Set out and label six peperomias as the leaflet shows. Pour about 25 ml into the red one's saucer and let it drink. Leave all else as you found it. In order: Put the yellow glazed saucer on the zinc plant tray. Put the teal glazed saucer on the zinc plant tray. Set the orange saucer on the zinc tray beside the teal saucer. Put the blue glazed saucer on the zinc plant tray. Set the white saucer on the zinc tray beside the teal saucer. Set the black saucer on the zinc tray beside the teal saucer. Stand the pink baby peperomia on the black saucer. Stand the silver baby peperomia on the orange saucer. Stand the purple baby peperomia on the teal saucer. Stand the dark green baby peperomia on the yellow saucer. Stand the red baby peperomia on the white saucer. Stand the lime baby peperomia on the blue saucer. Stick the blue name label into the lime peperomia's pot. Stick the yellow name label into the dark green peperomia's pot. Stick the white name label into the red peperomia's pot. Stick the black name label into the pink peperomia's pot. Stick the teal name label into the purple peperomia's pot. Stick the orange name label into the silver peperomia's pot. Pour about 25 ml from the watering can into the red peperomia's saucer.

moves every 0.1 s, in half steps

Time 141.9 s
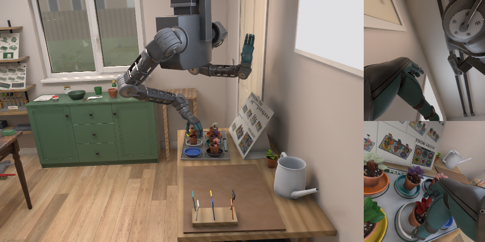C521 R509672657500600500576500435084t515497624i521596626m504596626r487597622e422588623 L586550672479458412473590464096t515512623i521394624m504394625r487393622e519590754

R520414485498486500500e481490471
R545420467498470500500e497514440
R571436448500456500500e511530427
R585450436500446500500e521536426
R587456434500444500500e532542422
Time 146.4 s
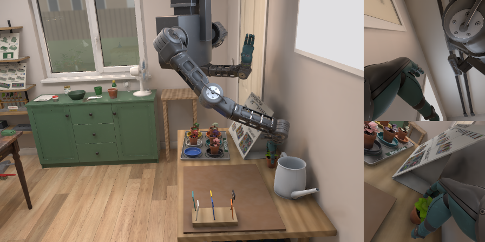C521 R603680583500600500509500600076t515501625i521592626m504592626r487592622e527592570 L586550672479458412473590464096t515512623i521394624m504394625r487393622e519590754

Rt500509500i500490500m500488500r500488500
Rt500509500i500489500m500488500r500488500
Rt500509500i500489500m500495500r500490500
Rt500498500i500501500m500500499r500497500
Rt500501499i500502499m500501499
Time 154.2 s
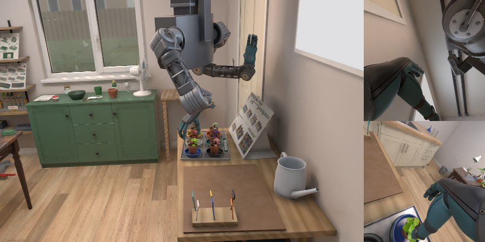C521 R503660618501600500416501446083t515498624i521596626m504596625r487596622e505591550 L586550660471458414470590467096t515512623i521394624m504394625r487393622e527590748

B516482443
B518479436
B521478430
B525477424
B528477420
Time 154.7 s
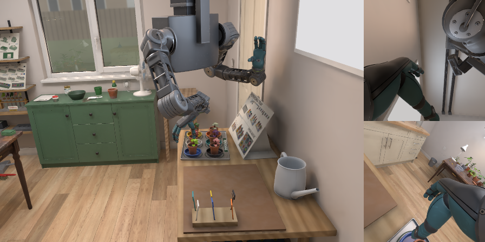C521 R495660605501600500406500467083t515498624i521596626m504596625r487596622e482591539 L586550627452458423464590474096t515512623i521394624m504394625r487393622e548590726

B530477416
B533478414
B535480412
B536482412
B537484413
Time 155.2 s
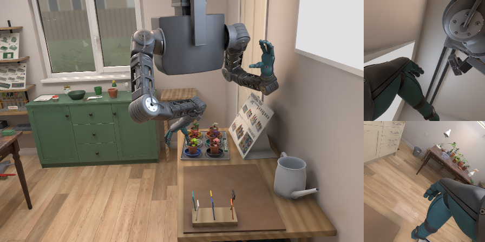C521 R485660590501600500400501497083t515498624i521596626m504596625r487596622e453591531 L579550583431458441457589486096t515512623i521394624m504394625r487393622e573590689

B537487415
B536490418
B534492422
B532494427
B529497433
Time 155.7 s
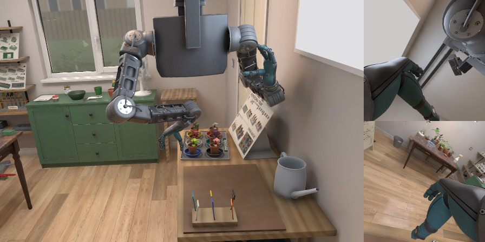C521 R478660578500600500403500525083t515498624i521596626m504596625r487596622e431591531 L566550546417458463455589499096t515512623i521394624m504394625r487393622e590590649

B526499440
B522500447
B518500455
B514501464
B511501473
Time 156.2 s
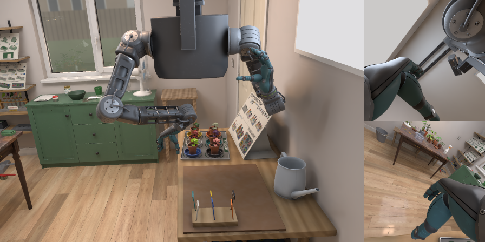C521 R474660573500600499409500542083t515498624i521596626m504596625r487596622e419591535 L555550525412458478456589507096t515512623i521394624m504394625r487393622e597590622

B507501483
B503501492
hold
hold
hold
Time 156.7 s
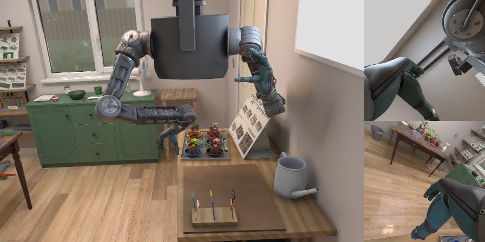C521 R474660572500600500411500545083t515498624i521596626m504596625r487596622e418591535 L554550522411458481456590508096t515512623i521394624m504394625r487393622e598590618

hold
hold
hold
R507500485500512500500t500512500i500490500m500489500r500490500
R514498469502524501500t500513500i500489500m500488500r500489500e498486487
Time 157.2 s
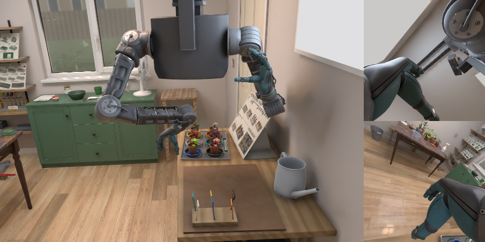C521 R475660572500600499412501547079t515499624i521594626m504594625r487595622e418591536 L554550522411458481456590509096t515512623i521394624m504394625r487393622e598590618

R524498447502540501500t500512500i500489500m500488500r500489500e496476478
R533496433502552501500t500511500i500489500m500488500r500488500e493480483
R536496423502562501500t500511500i500489500m500488500r500488500
R536496421504564501500t500510500i500488500m500488500r500488500
R537496419504564499500t500509500i500488500m500489500r500488500
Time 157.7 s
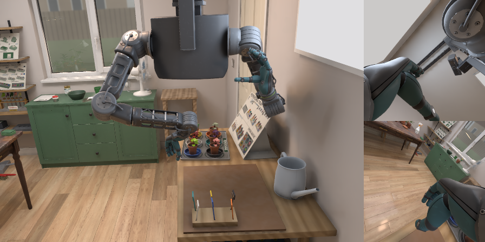C521 R482659555499600502442498581041t515519624i521575626m504573625r487575622e416587533 L554550522411458481456590508096t515512623i521394624m504394625r487393622e598590618

R537496419502564499500t500509500i500494500m500495500r500494500
R537496419502564501500t500502500i500495500m500496500r500495500
R537496419502564501500t500503500
R539496420502564501500i500496499
R536496421502564499500t501507499i500495499m500498500
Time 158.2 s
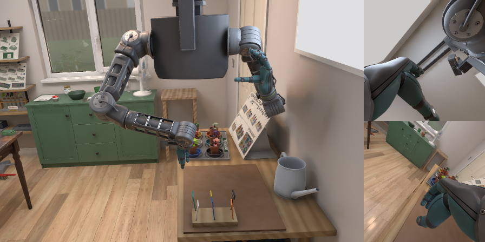C521 R492658534500600504495496600026t515525624i521566626m504567625r487567622e416588533 L554550522411458481456590508096t515512623i521394624m504394625r487393622e598590618

R536496421502564499500t500502500i500499500m500499500
R535496419502564499500i500502500m499500500
R537496419502564499500
R536496421502564499500m500501500
R536496421503564497500
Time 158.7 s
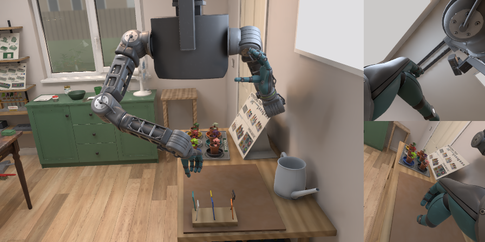C521 R501657514504600506550493586024t515528624i521566625m504566625r487567622e418589534 L554550522411458481456590508096t515512623i521394624m504394625r487393622e598590618

R535496419501564496500
R535496419501564498500
R536496421501564498500
R536496421501564496500
R536496423499564496500
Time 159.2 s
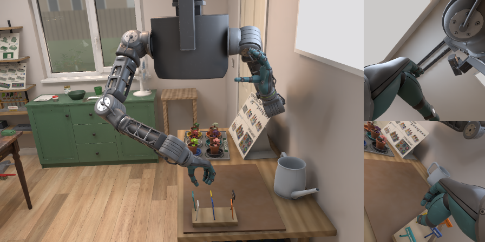C521 R511656494509599505588490546024t515528624i521567625m504567625r487567622e421591534 L554550522411458481456590508096t515512623i521394624m504394625r487393622e598590618

R535496425499562496500
R533496431499558496500
R525498445501546498500
R517498463500530500500
R510498482498516499500
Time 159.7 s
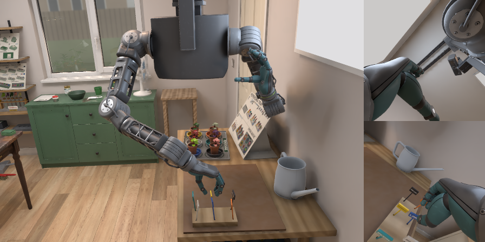C521 R518655478512599501599488504024t515528624i521567625m504567625r487567622e425593534 L554550522411458481456590508096t515512623i521394624m504394625r487393622e598590618

hold
hold
hold
hold
hold
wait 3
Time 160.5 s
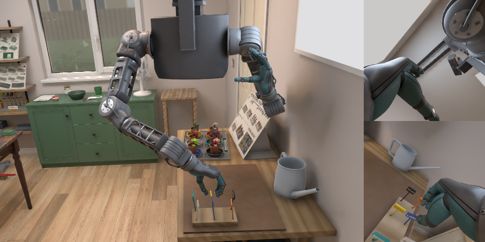C521 R519655477513599499599487501024t515528624i521567625m504567625r487567622e425593535 L554550522411458481456590508096t515512623i521394624m504394625r487393622e598590618

R500514506501496496500
R503528511500494492500
R505542512501492490500
R506546508500494492500
R503544503500496494500
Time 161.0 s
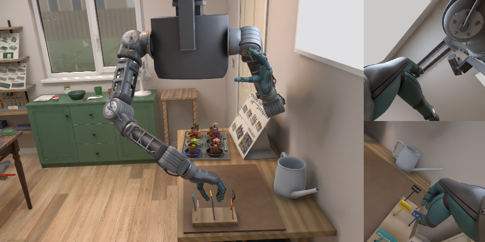C521 R520663479519598501598481506024t515528624i521567625m504567625r487567622e428596537 L554550522411458481456590508096t515512623i521394624m504394625r487393622e598590618

R502536501
R501520498500500500500
hold
hold
Rt500505500i500496500m500495500r500494500
hold
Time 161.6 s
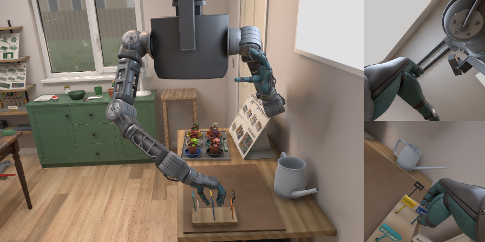C521 R520667479519598501598481506023t515528624i521566625m504566625r487566622e431597538 L554550522411458481456590508096t515512623i521394624m504394625r487393622e598590618

Rt500505500m500495500r500494500
Rt500505500i500496500m500495500r500494500
Rt500504500i500496500m500495500r500494500
Rt500504500i500496500m500495500r500494500
Rt500505500i500496500m500495500r500494499
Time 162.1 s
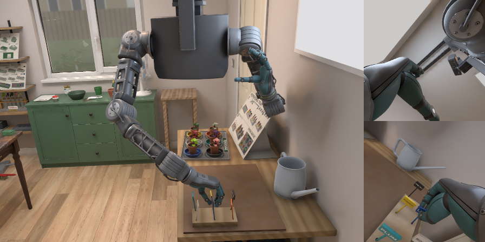C521 R520667479519598501598481506008t515536624i521559625m504557625r487556622e431597538 L554550522411458481456590508096t515512623i521394624m504394625r487393622e598590618

Rt500505500i500496500m500495500
Rt500505500i500496500m500495500
Rt500501500i500495500m500496500
Rt500504498i500499499m500499499r500498500
Rt500509496i500497498m500499498
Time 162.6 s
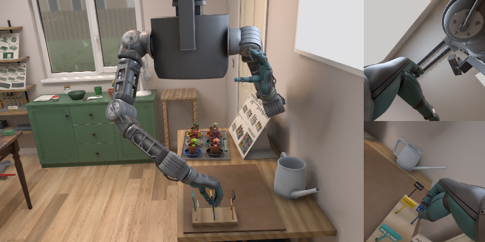C521 R520667479519598501598481506002t515538625i521555626m504553626r487551621e431597538 L554550522411458481456590508096t515512623i521394624m504394625r487393622e598590618

hold
Rt500509498i500496499m500497499
Rt501507498m500496499
hold
hold
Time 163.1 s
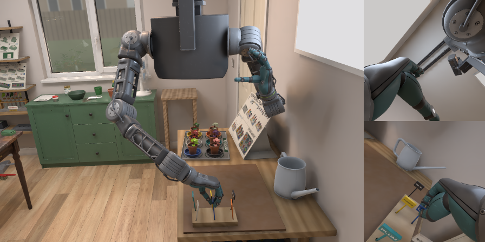C521 R520667479519598501598481506000t515540624i521556625m504554626r487550621e431597538 L554550522411458481456590508096t515512623i521394624m504394625r487393622e598590618

R499480502
R496454505
R498426508e457482491
R499406510
R506392516
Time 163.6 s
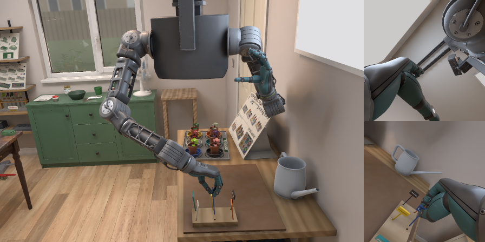C521 R520654481519598500598481506000t515539624i521556625m504554626r487550621e424594536 L554550522411458481456590508096t515512623i521394624m504394625r487393622e599590618

R510392530
R519420556
R526452581500502500500
R529482605501502502500
R529496613501504502500
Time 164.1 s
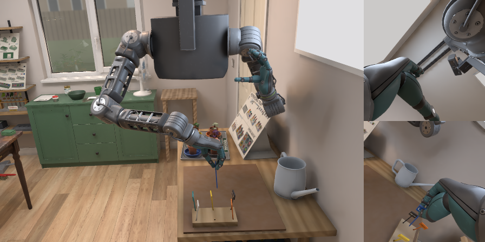C521 R524636496518598500598482505000t515539624i521556625m504554626r487550621e415593539 L554550522411458481456590508096t515512623i521394624m504394625r487393622e599590618

R527502617
R523504618500502500500
R517504618500502500500
R512504619501504502500
R510504620
